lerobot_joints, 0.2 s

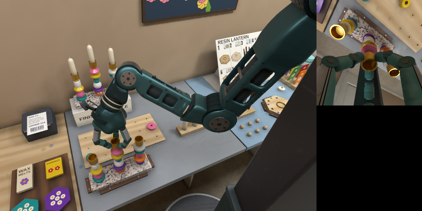R joints -78 13 105 24 -87 145, 121 410 199, 0 -1 -100, 47 -88 1, 25, tips 0 -21 152, 18 10 152, -18 11 152. Torso joints 827. Base. Camera -283 315 730, 73 -7 -68, -7 -100 3
{"j1.pos": -78.1, "j2.pos": 13.1, "j3.pos": 105.3, "j4.pos": 24.3, "j5.pos": -86.8, "j6.pos": 145.5, "grip.pos": 17, "thumb_x.pos": 0.0, "thumb_y.pos": -20.5, "thumb_z.pos": 151.7, "index_x.pos": 17.7, "index_y.pos": 10.2, "index_z.pos": 151.6, "middle_x.pos": -18.5, "middle_y.pos": 10.7, "middle_z.pos": 151.7, "t1.pos": 827.4, "forward.pos": 0.0, "left.pos": 0.0, "turn_left.pos": 0.0}

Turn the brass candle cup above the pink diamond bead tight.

{"j1.pos": -82.2, "j2.pos": 10.9, "j3.pos": 108.5, "j4.pos": 8.6, "j5.pos": -80.5, "j6.pos": 168.4, "grip.pos": 7, "thumb_x.pos": 0.0, "thumb_y.pos": -9.5, "thumb_z.pos": 146.7, "index_x.pos": 3.7, "index_y.pos": 2.2, "index_z.pos": 144.6, "middle_x.pos": -4.5, "middle_y.pos": 2.7, "middle_z.pos": 144.7, "t1.pos": 827.4, "forward.pos": 0.0, "left.pos": 0.0, "turn_left.pos": 0.0}
